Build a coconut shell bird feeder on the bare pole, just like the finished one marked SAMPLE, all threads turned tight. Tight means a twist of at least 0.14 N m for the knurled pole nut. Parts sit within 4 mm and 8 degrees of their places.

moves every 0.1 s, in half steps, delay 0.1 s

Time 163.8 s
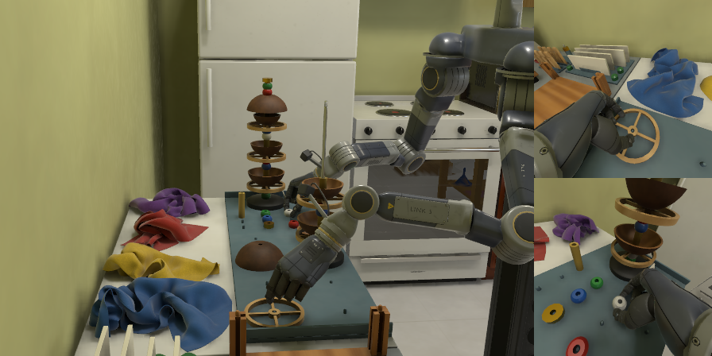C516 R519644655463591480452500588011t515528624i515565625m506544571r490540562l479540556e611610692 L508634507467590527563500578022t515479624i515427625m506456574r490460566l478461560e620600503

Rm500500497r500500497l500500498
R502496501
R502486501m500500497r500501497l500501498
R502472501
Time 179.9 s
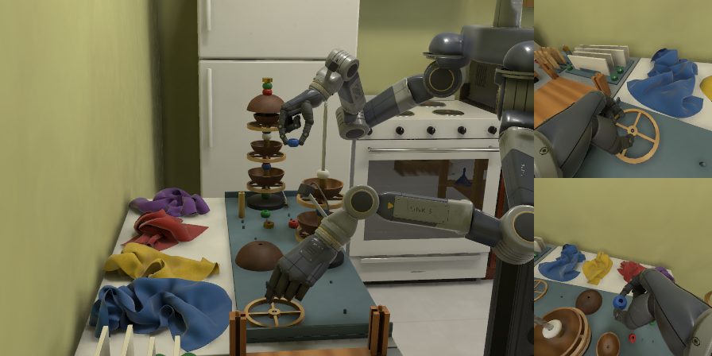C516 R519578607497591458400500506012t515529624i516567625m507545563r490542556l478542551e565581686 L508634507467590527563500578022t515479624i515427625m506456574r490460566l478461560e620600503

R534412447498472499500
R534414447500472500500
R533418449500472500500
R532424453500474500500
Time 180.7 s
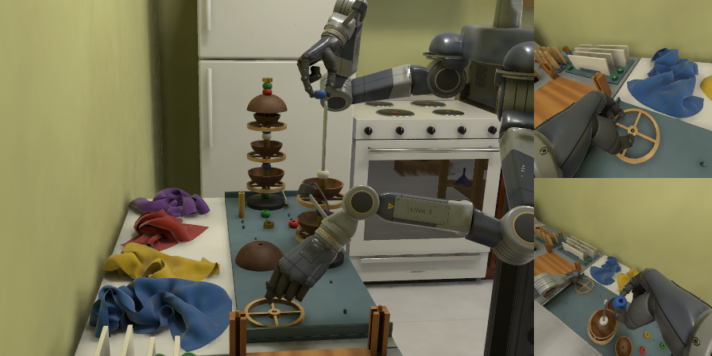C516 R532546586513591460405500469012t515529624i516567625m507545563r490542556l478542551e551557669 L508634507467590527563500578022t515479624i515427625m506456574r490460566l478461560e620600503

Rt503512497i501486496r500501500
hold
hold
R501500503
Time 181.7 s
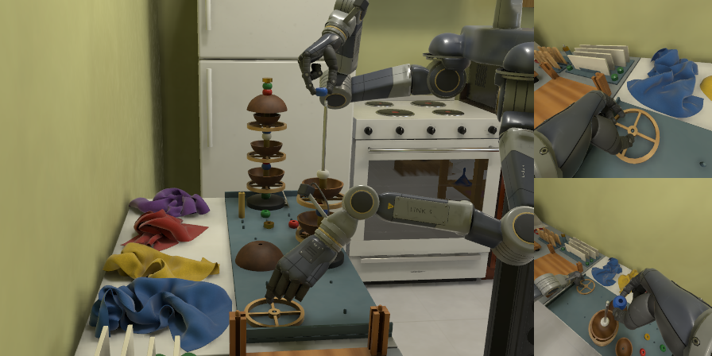C516 R532545586513591460405500468012t516529624i515567625m507545563r490543556l478542551e551556669 L508634507467590527563500578022t515479624i515427625m506456574r490460566l478461560e620601502

R505500504
hold
hold
R502498501
R503498499
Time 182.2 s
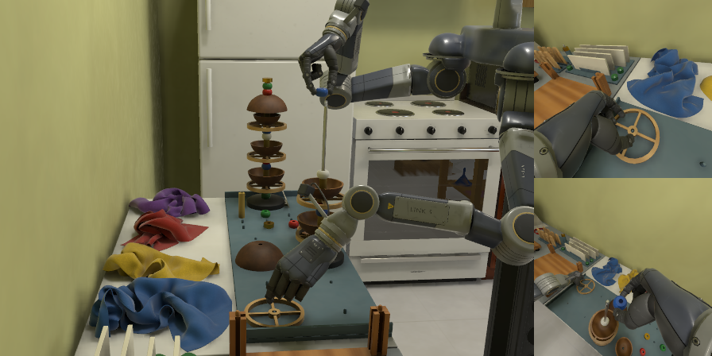C516 R533545586513591460405499468012t515529624i515567625m507545563r490543556l478542551e551556670 L508634507467590527563500578022t515479624i515427625m506456574r490460566l478461560e620601502

R506498492
R509500484
R512500479
R514500478
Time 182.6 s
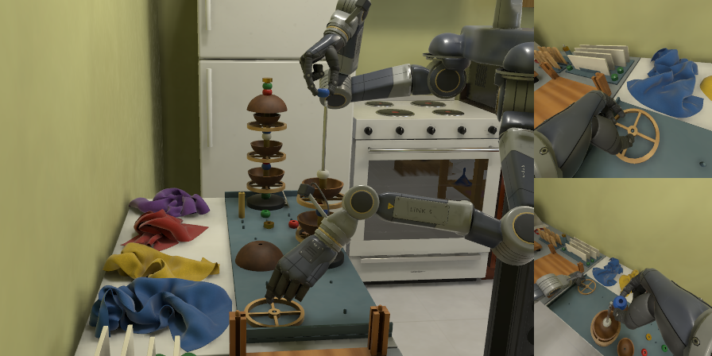C516 R533545584513591460405500468012t515529624i515567625m507545563r490543556l478542551e551555668 L508634507467590527563500578022t515479624i515427625m506456574r490460566l478461560e620601502

R512500483
R506502492
R503506499
R504508502
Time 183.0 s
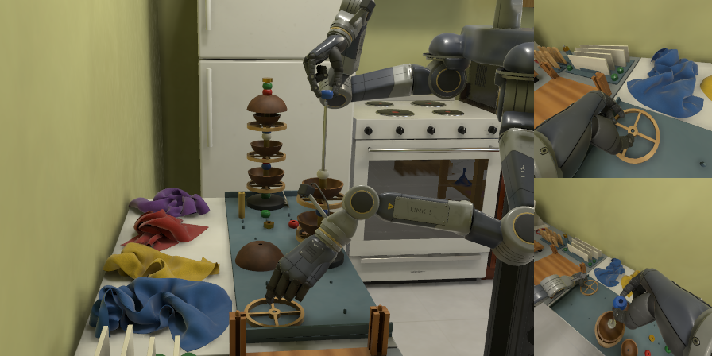C516 R535546580513591460405500468012t515529624i515567625m507545563r490543556l478542551e550555665 L508634507467590527563500578022t515479624i515427625m506456574r490460566l478461560e620601502

R503508503
R503508503
hold
hold
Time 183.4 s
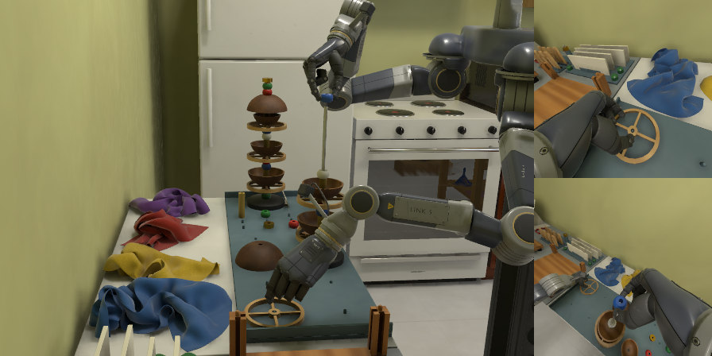C516 R535548580513591460405500468012t515529624i515567625m507545563r490543556l478542551e550556665 L508634507467590527563500578022t515479624i515427625m506456574r490460566l478461560e620601502

hold
R504512502
R502530501
R501556503
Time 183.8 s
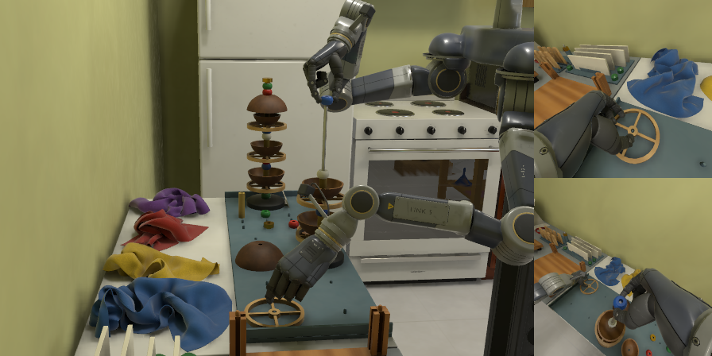C516 R535550580513591460405500468012t515529624i515567625m507545563r490543556l478542551e551557665 L508634507467590527563500578022t515479624i515427625m506456574r490460566l478461560e620601502

R503582503e519560526
R503600503
R503606503
R504602502
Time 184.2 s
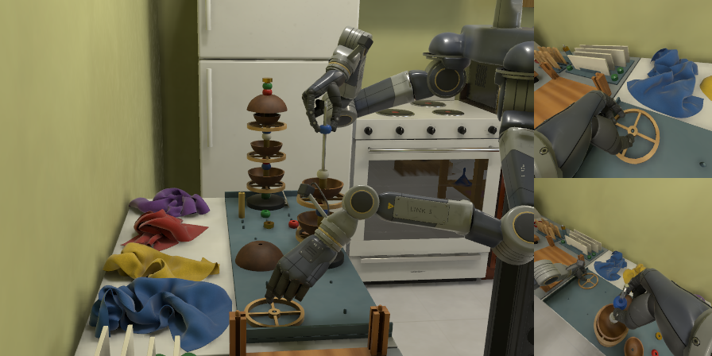C516 R535569580513591460405500468012t515529624i515567625m507545563r490543556l478542551e555570670 L508634507467590527563500578022t515479624i515427625m506456574r490460566l478461560e620600503

R504590502e537560521
R504566502
R504540502t501509497i502490497
R504518502t500503499i501496499
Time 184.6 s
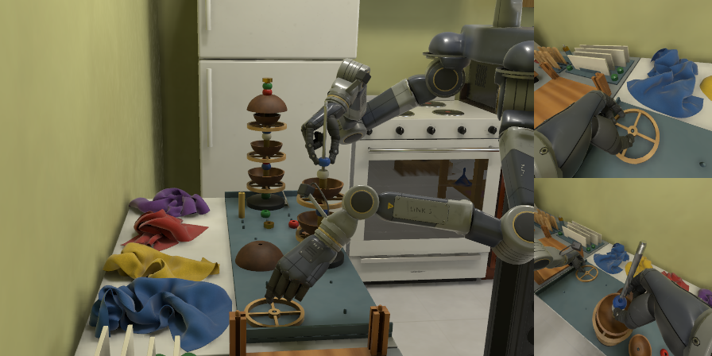C516 R535586580513591460405499468012t515529624i515567625m507545563r490543556l478542551e562583674 L508634507467590527563500578022t515479624i515427625m506456574r490460566l478461560e620600503

Rt500499500i500501500
Rt500498500i499502500
Rt500497500i499503500
Rt500495500i500504500
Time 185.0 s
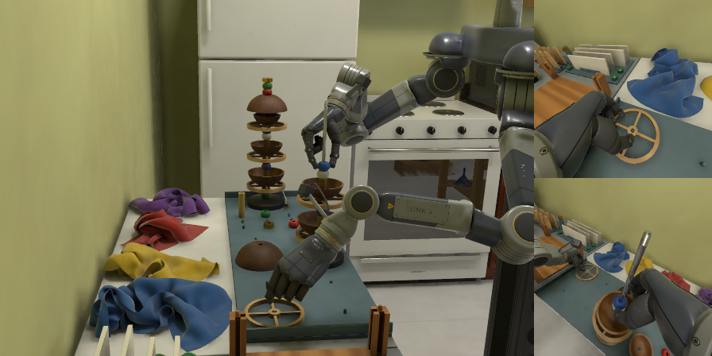C516 R535587580513591460405499468015t515528624i514569625m507545563r490543556l478542551e563585674 L508634507467590527563500578022t515479624i515427625m506456574r490460566l478461560e620600503

Rt500493500i500505500m500499505r500499502l500498504
Ri501502500m500499506r500498506l500499503
Rm500500506r500499504l501498506
Rm500500506l501500503
